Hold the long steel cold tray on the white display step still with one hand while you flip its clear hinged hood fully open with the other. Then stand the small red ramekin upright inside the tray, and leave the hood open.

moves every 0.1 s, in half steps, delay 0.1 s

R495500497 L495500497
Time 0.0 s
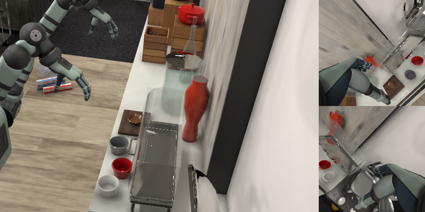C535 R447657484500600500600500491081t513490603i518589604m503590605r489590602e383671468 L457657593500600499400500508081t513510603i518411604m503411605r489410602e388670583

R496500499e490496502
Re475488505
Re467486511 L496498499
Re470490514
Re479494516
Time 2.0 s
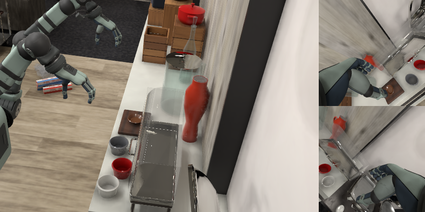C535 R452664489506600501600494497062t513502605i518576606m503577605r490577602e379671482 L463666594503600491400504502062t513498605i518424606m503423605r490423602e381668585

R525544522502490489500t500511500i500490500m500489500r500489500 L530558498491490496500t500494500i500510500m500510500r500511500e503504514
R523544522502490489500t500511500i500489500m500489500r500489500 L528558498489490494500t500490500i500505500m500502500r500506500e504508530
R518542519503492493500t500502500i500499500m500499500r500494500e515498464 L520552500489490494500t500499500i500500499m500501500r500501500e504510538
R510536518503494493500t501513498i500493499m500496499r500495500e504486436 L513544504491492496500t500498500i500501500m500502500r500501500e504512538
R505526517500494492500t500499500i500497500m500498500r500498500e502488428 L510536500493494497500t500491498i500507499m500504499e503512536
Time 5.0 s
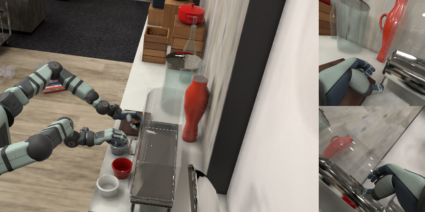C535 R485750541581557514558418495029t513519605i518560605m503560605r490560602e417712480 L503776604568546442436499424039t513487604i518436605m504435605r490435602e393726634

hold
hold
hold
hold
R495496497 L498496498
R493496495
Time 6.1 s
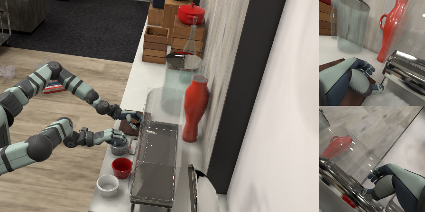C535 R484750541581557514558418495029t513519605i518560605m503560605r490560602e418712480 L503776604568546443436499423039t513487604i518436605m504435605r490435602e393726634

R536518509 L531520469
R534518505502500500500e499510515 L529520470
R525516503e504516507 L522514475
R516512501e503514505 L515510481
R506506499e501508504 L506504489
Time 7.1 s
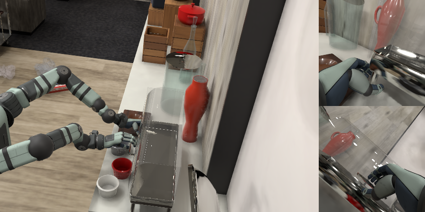C535 R495756544582556513557418494028t513519605i518559605m503559605r490560602e417715484 L512782596568545443436500423039t513486604i518436605m504435605r490435602e405727627

Rm500496500r500495500e503506495 Lr500505500
R497502496t500505500i500495500m500495500r500495500 Lt500495500i500505500m500505500r500505500
Rt500504500i500495500m500496500r500495500e505510495 Lt500496500i500505500m500505500r500505500
R497500496t500505500i500495500m500495500r500495500 Lt500496500i500505500m500505500r500505500
R500500498t500505500i500495500m500495500r500495500 Lt500496500i500505500m500505500r500505500
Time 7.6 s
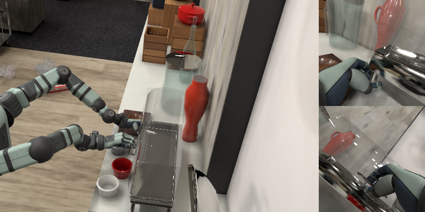C535 R495756544581556513557418494014t513526605i518552605m503553605r490552602e418716483 L512782596568545443436500423025t513480604i518443605m504443605r490443602e405727627

R498500498t500505500i500495500m500495500r500495500 Lt500496500i500505500m500505500r500505500
Rt499505500i500495500m500495500r500494500 Lt500496500i500505500m500505500r500505500
Rt499505500i500495500m500495500r500494500 Lt500496500i500505500m500505500r500505500
Rt500505500i500495500m500495500 Lt500496500i500505500m500505500r500505500
R489488498500500498500t500502500i500498500m500500499r500496500 Lt499500500i500505500m500505500r500505500
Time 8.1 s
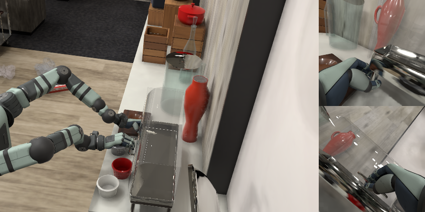C535 R495757544581556513557418494000t512533605i518546606m503545605r490544603e418716483 L512782596568545443436500423012t513475605i518451605m504450605r490450602e405727627

R481476498t501507497i500495498m500500499 Li500505500m500500499r500500499
R471462500t502515494i499491496m500499499r500497499 Lt500498499i500505500m500501499r500502499
R463448499t502520491i499490495m500497498r500497498 Lt501490497i500503498m500502499
R457432500501500496500i499491496m500497499 Lt501484496i499505497m500505499r500501500
R455418499t502518492i499491495 Lt502481494i499508496m500506498r500502499
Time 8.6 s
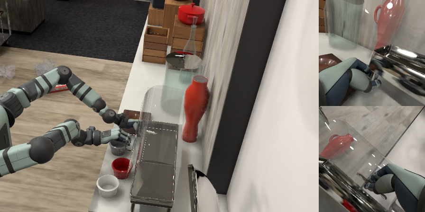C535 R490749544582556513557418495000t512533605i518544606m503543603r489540602e418714480 L512782596568545443436500423008t513474604i518456605m503452605r489451602e405727627

R457406498499500496500r501499500 Lr501504499
R463394497e490468492 Lm500507497
R471388498499500496500 Lt501484495
R479388498
R489388496501500496500
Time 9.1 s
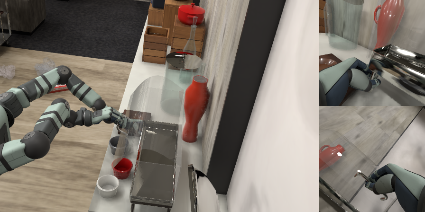C535 R482723545583553513554416495000t513536603i517543605m503542604r490539602e416706477 L512782596568545443436500423006t513473604i517457605m503452605r490451603e405727627

R499390496501500496500
R507392496499500496500t502513495r500499499
R515394495499500496500
R524402495
R525410495501500496500
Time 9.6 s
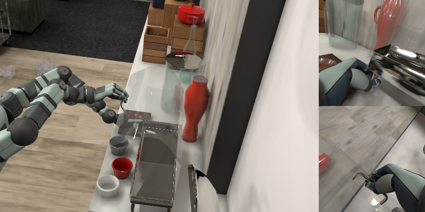C535 R486695544585551512552415495000t513537603i517544605m503542604r490539601e408692477 L512782596568545443436500423006t513473605i517457605m503453605r490452603e405727627

R527422495
R528432496501498496500
R524442495 Lt501483494i500505498
R522452496
R516462497
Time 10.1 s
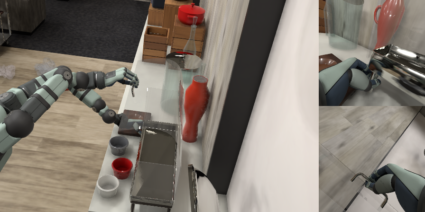C535 R495678543586550513551414495000t513536604i517544605m503542604r490539601e403688481 L512782596568545443436500423006t513473605i517457605m503453605r490452603e405727627

R510472498499500496500
R502482498 Lm501507497
hold
hold
R491492498
R493494497t501511496i500494498 Lt500487496i500504498m500505497r500503499
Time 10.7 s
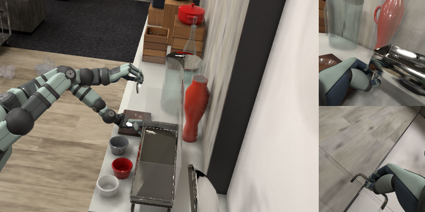C535 R499674543586549513550413496000t512535604i517543605m503542604r490539601e402689485 L512782596568545443436500423006t513473604i518457605m503453605r490452603e405727627

Rt500504499i500498500 Lt500496499i500501499m500502499r500501500
Rt501500500i500501500m500501500r500501500 Lt500501500i500499500m500499500r500499500
R491496498t500500499
Ri500502499m500502500r500502500 Li500499500m500499500r500499500
Rt501503499i500502500m500502500 Lt500500499r500499500
Rt501501499i500504500m500504500r500503500 Lt500502500i500497500m500497500r500497500
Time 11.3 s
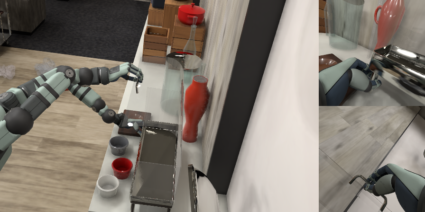C535 R498674543586549513549413495001t511530605i517544604m503543603r490541601e402689485 L512782596568545443436500423010t513475605i518455605m503451606r490450603e405727627

Rt501496499i500507501m500508501r500508500 Lt500506500i500490500m500493500r500493500
Rt501491499i500510500m500511501r500514501 Lt500510500i500486501m500490500r500491499
Rt501490500i500509501m500510502r500511501 Li500487501m500490500r500491499
Rt501494500m500506501r500509501 Lt500503500
Rt500498501 Lt500499500r500497500
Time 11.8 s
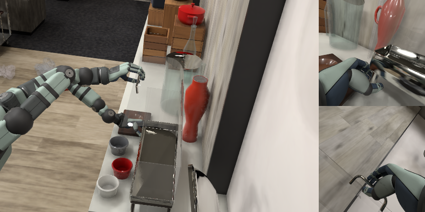C535 R498673544586549513550413495022t513521604i517556605m503556605r490554602e402689485 L511782597568545443436500423032t513485605i518440606m503440606r490440602e405727627

Rm500501500
Rm500501500
R493498495 L496496499
R480492494 L487488507
R467484490e499492484 L475480515
R451478481 L460468522504502499500
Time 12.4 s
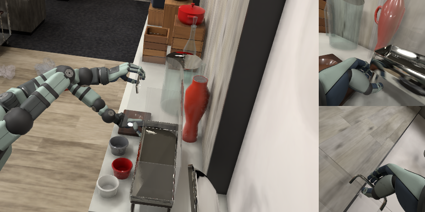C535 R497673543586549513550413495024t513521605i517557606m503558605r490558602e402688484 L511781597568545443436500423033t513483605i518439606m503438606r489438602e404726628

R442478467 L449462522508504498500
R440484443 L449458500514512497500
R445494421 L454462474522518498500
R452500404 L462466454528520498500
R455502399 L469472445530522498500
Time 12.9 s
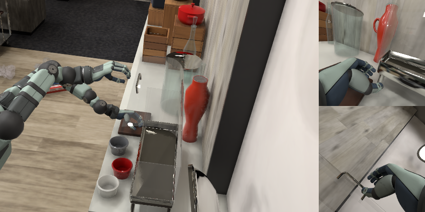C535 R483669533587548513549413496024t513521605i517557606m503558605r490558602e400682468 L499772599565550442430508429033t513483605i518438606m503438606r489438602e391726636

R453502399e488502409 L471476445530522498500
R450502404e486508411 L471478447528522498500
R449502406e470502412 L471480449528522496500
R449500406e452496414 L471484447530522496500
R451502406e438496416 L471490445530522498500
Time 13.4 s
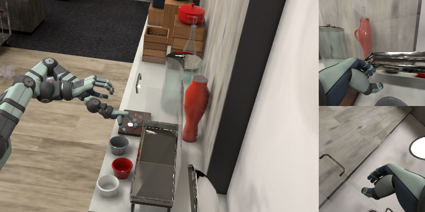C535 R471670507587548513549413495024t513521605i517557606m503558605r490558602e394682441 L492767585554564446418527449033t513483605i518438606m503438606r489438602e388723636

R453502407 L473490444528522498500
R456502415 L475492444528524496500
R462502424 L475496444530524496500
R469502435 L473498444530522498500
R470500443 L473496446528522498500
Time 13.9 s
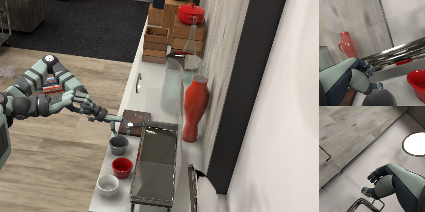C535 R459671484586549513550413495024t513521605i517557606m503558605r490558602e380685420 L484765570546577455411540477033t513483605i518438606m503438606r489438602e391717633

R474500452 L475494446528522496500
R478500464 L473496446530522496500
R486498480 L475500446528522498500
L479504447528520498500
R498500500 L484508452526518497500
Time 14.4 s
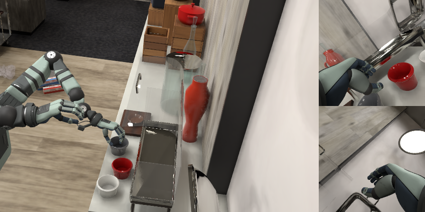C535 R453671472586549513550413495024t513521605i517557606m503558605r490558602e374690411 L477765556540586468411544507033t513483605i518438606m503438606r489438602e396707626

L487514458522518498500
L490516461518516498500
L493516467516512499500
L495514473514510499500
L496512478512508500500
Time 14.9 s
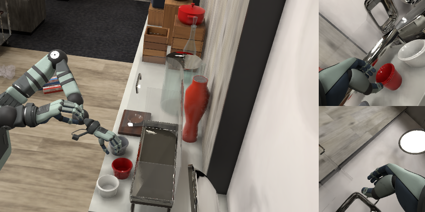C535 R454672473586549513550414495024t513521605i517557606m503558605r490558602e373690411 L475769545538590481414542530033t513483605i518438606m503438606r489438602e404701616

L496506489506506499500
hold
L496498501500500500500
hold
L498498500
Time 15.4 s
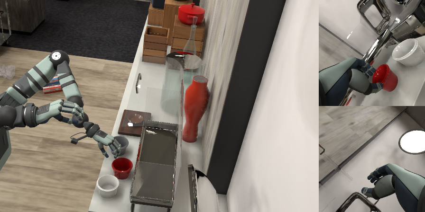C535 R454671473586549513550413495024t513521605i517557606m503558605r490558602e373690411 L474771543537591484416541535033t513483605i518438606m503438606r489438602e406700613

L500502500
L508518498
L514534497500498500500
L516544497
L514544497
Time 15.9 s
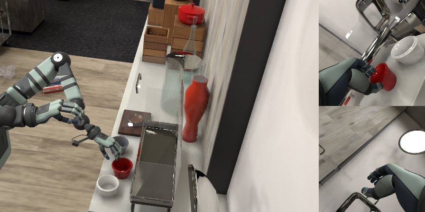C535 R453671472586549513550413495024t513521605i517557606m503558605r490558602e373690411 L476775542537591484416541535033t513483605i518438606m503438606r489438602e409702611

L507536496
L504526497
L500514498
L498504500
hold
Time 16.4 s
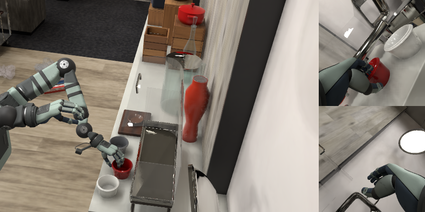C535 R454672473586549513550414495024t513521605i517557606m503558605r490558602e373690411 L479784542537591485415541535033t513483605i518438606m503438606r489438602e414707609

hold
Lt500497500i500503500m500503500r500501500
Lt500494500i500507500m500506500r500505500
hold
Lt500495500i500507500m500506500r500505500
Lt499496500i500507500m500506500r500505500
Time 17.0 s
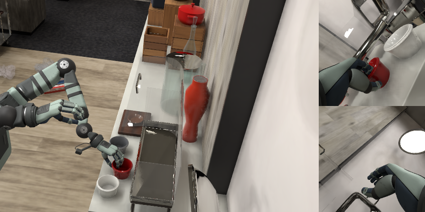C535 R454671472586549513550413495024t513521605i517557606m503558605r490558602e373690411 L479784542538591484415541535022t513478605i518445606m503443606r489442602e414707609

Lt499496500i500507500m500506500r500505500
Lt500495500i500507500m500506500r500505500
Lt500495500i500507500m500506500r500505500
Lt500495500i500507499m500506499r500505500
Lt500500499m500506499r500501500
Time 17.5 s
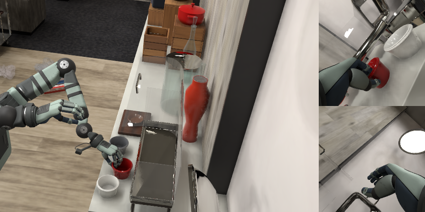C535 R454671472586549513550413495024t513521605i517557606m503558605r490558602e373690411 L479784542538591484415541535006t513472605i518455606m503453606r489449602e414707609

Lt501492498i499506498m500502499r500501499
Lt501485495i499508497m501502499r500502499
L498496500t502479492i499510495m501502498
L496486501i499511495
L496470499t502480492i498512495m500503498r501504499e489492508
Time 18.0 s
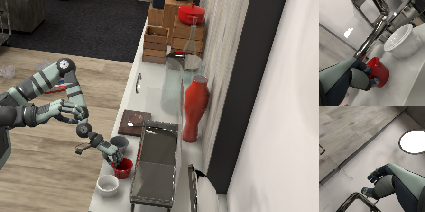C535 R454672473586549513550414495024t513521605i517557606m503558605r490558602e373690411 L479783542537592485415540535000t513470604i518457606m504458604r489450602e414707609

L494454499i498513495e483482507
L494444501i499514494
L494432501t502480492
L496424501
L496424501
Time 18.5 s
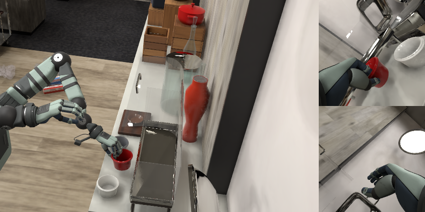C535 R454671473586549513550413495024t513521605i517557606m503558605r490558602e373690411 L478769542538591484415541535000t513470604i517457606m504458603r490451602e408700611

L496428501
L496434501
L496442501
L498450498
L498460498
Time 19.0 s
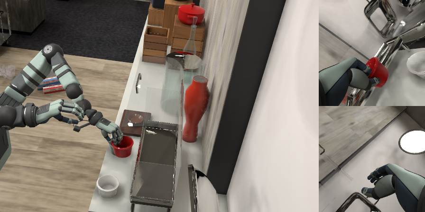C535 R454671472586549513550413495024t513521605i517557606m503558605r490558602e373690411 L478752542537591484415541535000t513469604i516457606m504458603r490451602e400691611

L498476500
hold
hold
hold
hold
L516498497
